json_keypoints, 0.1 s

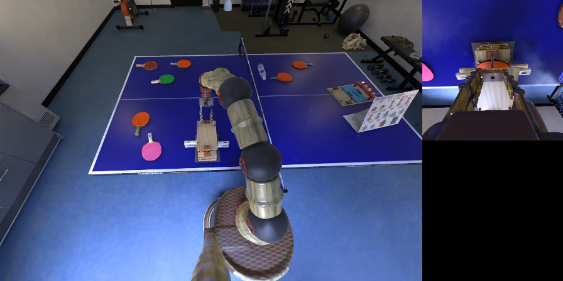R 669 192 237, -30 3 -95, -2 -100 -3, 49. Base. Head -3 60. Camera 48 192 1038, 49 -3 -87, -5 -100 0
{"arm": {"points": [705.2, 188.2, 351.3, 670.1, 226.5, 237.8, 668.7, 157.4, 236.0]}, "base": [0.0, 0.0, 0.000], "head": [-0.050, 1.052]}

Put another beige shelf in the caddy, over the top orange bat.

{"arm": {"points": [705.9, 188.3, 346.1, 670.2, 221.6, 232.5, 669.2, 161.9, 231.0]}, "base": [0.2, 0.0, 0.000]}
